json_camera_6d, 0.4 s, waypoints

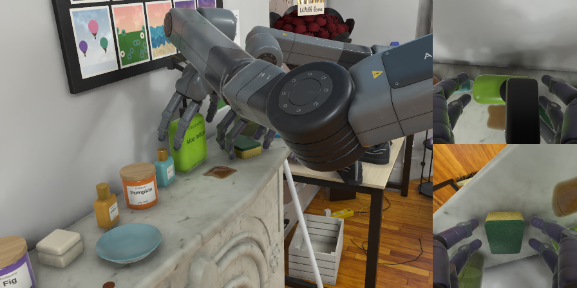R 78 0 1096, -12 78 62, -86 24 -46, 92, tips 22 -56 176, 22 55 176, -22 55 176, -22 -55 176. L -72 -46 1006, -25 74 62, 48 -46 75, 132, tips 22 76 176, 22 -76 176, -22 -76 176, -22 76 176. Camera 417, -7 -93 -35
{"right": {"position": [0.078, 0.000, 1.096], "rotation": [0.502, 0.586, -0.637, -0.857, 0.235, -0.458], "gripper": 0.092, "thumb": [0.022, -0.056, 0.176], "index": [0.022, 0.055, 0.176], "middle": [-0.022, 0.055, 0.176], "ring": [-0.022, -0.055, 0.176]}, "left": {"position": [-0.072, -0.046, 1.006], "rotation": [-0.841, -0.488, 0.236, 0.478, -0.463, 0.746], "gripper": 0.132, "thumb": [0.022, 0.076, 0.176], "index": [0.022, -0.076, 0.176], "middle": [-0.022, -0.076, 0.176], "ring": [-0.022, 0.076, 0.176]}}

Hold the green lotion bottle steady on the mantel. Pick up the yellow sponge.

{"right": {"position": [0.078, 0.000, 1.096], "rotation": [0.502, 0.585, -0.637, -0.857, 0.235, -0.459], "gripper": 0.062, "thumb": [0.022, -0.039, 0.176], "index": [0.022, 0.039, 0.176], "middle": [-0.022, 0.039, 0.176], "ring": [-0.022, -0.039, 0.176]}, "left": {"position": [-0.072, -0.046, 1.007], "rotation": [-0.841, -0.487, 0.236, 0.478, -0.463, 0.746], "gripper": 0.107, "thumb": [0.022, 0.069, 0.176], "index": [0.022, -0.059, 0.176], "middle": [-0.022, -0.059, 0.176], "ring": [-0.022, 0.059, 0.176]}}
